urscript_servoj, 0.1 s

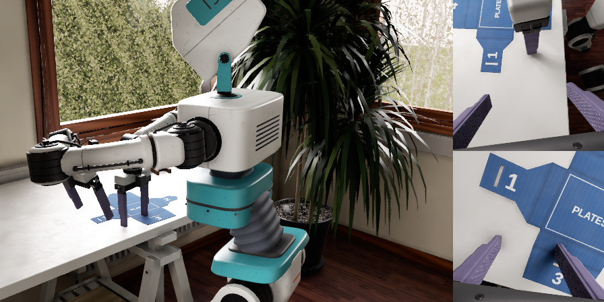R joints 83 16 -101 97 -99 79 -92, 410 -25 13, 1 -2 -100, -9 -100 2, 91. L joints 85 48 -92 102 -78 69 -47, 448 130 91, -5 -37 -93, -99 14 0, 128. Torso joints 294. Base. Camera -539 1219 695, 42 -86 -28, -89 -45 2
servoj([1.4431, 0.2808, -1.7600, 1.6914, -1.7309, 1.3825, -1.6115]) # right
rq_move(74) # right
servoj([1.4793, 0.8363, -1.6030, 1.7804, -1.3677, 1.2130, -0.8269]) # left
rq_move(0) # left
set_torso([0.294])
set_base([0.000, 0.000, 0.0000])

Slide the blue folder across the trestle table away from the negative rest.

servoj([1.4313, 0.2886, -1.7609, 1.6972, -1.7325, 1.3631, -1.6120]) # right
rq_move(75) # right
servoj([1.4792, 0.8361, -1.6025, 1.7789, -1.3666, 1.2138, -0.8280]) # left
set_base([0.000, 0.000, 0.0001])
